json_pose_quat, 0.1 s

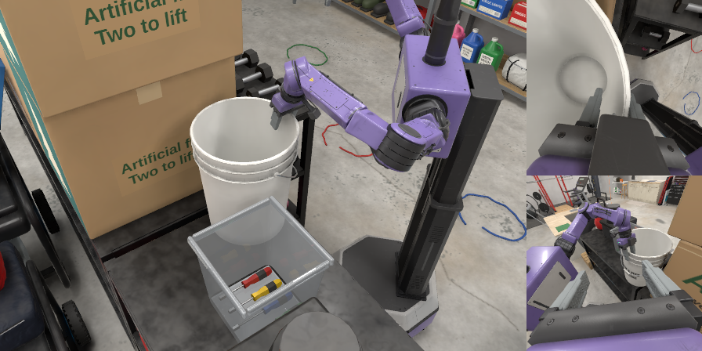R 439 -79 1459, -14 90 -41, 98 19 8, 94. L 478 224 1210, 23 -25 -94, -70 -71 2, 43. Camera 331 1334 2045, 13 -71 -69, -98 -18 0
{"right": {"position": [0.439, -0.079, 1.459], "rotation": [0.398, -0.519, -0.659, -0.372], "gripper": 0.094}, "left": {"position": [0.478, 0.224, 1.210], "rotation": [0.072, 0.913, -0.371, 0.155], "gripper": 0.043}}

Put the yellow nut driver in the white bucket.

{"right": {"position": [0.440, -0.080, 1.459]}, "left": {"position": [0.503, 0.203, 1.234], "rotation": [0.096, 0.933, -0.324, 0.124]}}
